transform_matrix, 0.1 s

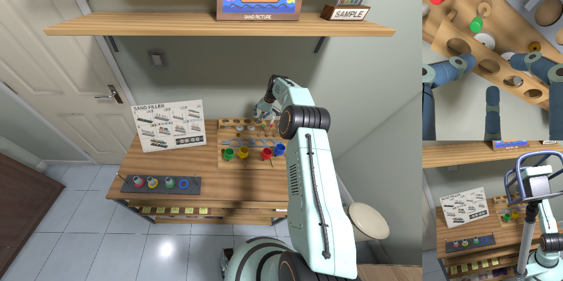R 733 -98 182, 19 4 -98, -13 99 2, 45, tips 0 -30 147, 26 15 146, -26 15 147. Base. Head 0 50. Camera 46 209 768, 64 0 -77, 0 -100 0
matrix: -0.974 -0.128 0.187 0.733 -0.122 0.992 0.044 -0.098 -0.191 0.020 -0.981 0.182; gripper: 0.045; thumb: 0.000 -0.030 0.147; index: 0.026 0.015 0.146; middle: -0.026 0.015 0.147
base: 0.000 0.000 0.000
head: 0.000 0.871

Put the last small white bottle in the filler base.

matrix: -0.973 -0.123 0.196 0.739 -0.117 0.992 0.041 -0.104 -0.200 0.017 -0.980 0.183; gripper: 0.044
head: -0.003 0.870
